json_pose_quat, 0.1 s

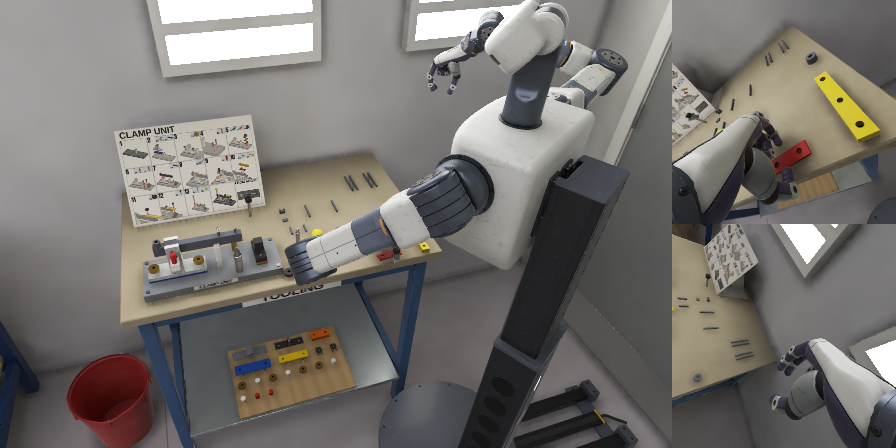R 449 -401 386, 0 -1 -100, 99 17 0, 36, tips 15 21 124, 24 72 125, 6 72 125, -10 40 66, -22 39 59. L 345 -48 6, 1 1 -100, -92 40 -1, 21, tips 17 -22 106, 17 -72 108, 6 -43 74, -10 -40 66, -22 -39 60. Base. Camera -261 879 1015, 51 -58 -63, -74 -67 2
{"right": {"position": [0.449, -0.401, 0.386], "rotation": [0.003, 0.644, 0.765, -0.002], "gripper": 0.036, "thumb": [0.015, 0.021, 0.124], "index": [0.024, 0.072, 0.125], "middle": [0.006, 0.072, 0.125], "ring": [-0.010, 0.040, 0.066], "little": [-0.022, 0.039, 0.059]}, "left": {"position": [0.345, -0.048, 0.006], "rotation": [0.006, -0.549, 0.836, -0.001], "gripper": 0.021, "thumb": [0.017, -0.022, 0.106], "index": [0.017, -0.072, 0.108], "middle": [0.006, -0.043, 0.074], "ring": [-0.010, -0.040, 0.066], "little": [-0.022, -0.039, 0.060]}, "base": [0.000, 0.000, 0.000]}

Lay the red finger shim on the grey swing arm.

{"right": {"middle": [0.007, 0.072, 0.125], "little": [-0.021, 0.039, 0.059]}, "left": {"position": [0.345, -0.048, 0.000], "thumb": [0.016, -0.021, 0.106], "index": [0.017, -0.072, 0.107], "middle": [0.007, -0.043, 0.073], "little": [-0.021, -0.039, 0.060]}}
